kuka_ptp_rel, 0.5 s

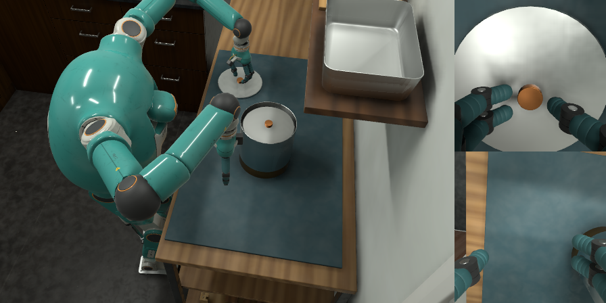R joints 124 89 -91 123 118 -90 -32, 354 -258 1110, 0 0 -100, 0 100 0, 82, tips 0 -50 146, 12 49 147, -12 49 147. L joints 79 84 -80 107 92 -73 -3, 429 357 891, 0 0 -100, -72 69 1, 34, tips 0 25 145, 12 -26 146, -12 -25 146. Torso joints 474. Base. Camera 340 -935 2051, 2 61 -79, 100 -3 0

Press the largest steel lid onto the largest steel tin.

R: GRIP(82.8)
L: PTP_REL {A1 -1.08, A2 -0.72, A3 -0.38, A4 -0.36, A5 -1.01, A6 1.16, A7 0.26}
L: GRIP(34.9)
L: SET_thumb({thumb_x 0.0, thumb_y 3.0, thumb_z 1.4})
L: SET_index({index_x 0.0, index_y 0.2, index_z 0.3})
L: SET_middle({middle_x 0.0, middle_y -1.3, middle_z 0.4})
